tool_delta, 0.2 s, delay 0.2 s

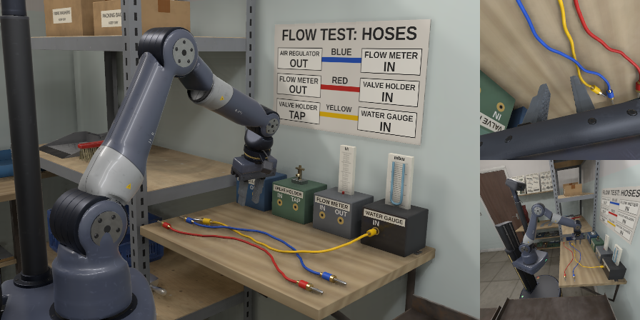R 26 396 1325, -14 97 21, -83 0 -55, 34. Base. Camera 1345, 0 21 98, 100 -1 0

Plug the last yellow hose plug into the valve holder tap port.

R445535519491500468500 B500500500
